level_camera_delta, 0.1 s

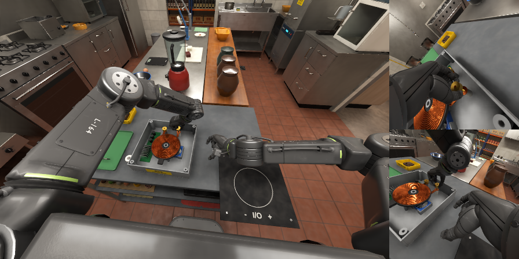R 59 475 268, -44 90 -2, -6 -1 100, 40, tips 12 3 105, 13 75 105, 5 36 62, -8 34 56, -17 33 50. L -90 552 444, -1 100 0, 96 0 -28, 17, tips 14 -25 104, 20 -55 105, 4 -54 105, -8 -35 47, -18 -35 43. Base. Head 6 52. Camera 628, 0 78 62, 100 0 0

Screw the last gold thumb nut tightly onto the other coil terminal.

R500500500500500500499t500501500i500500500m500500499r500500500l500500500 L501503500500500500485t502480493i499510497m500509497r500500500l500500500 B500500500
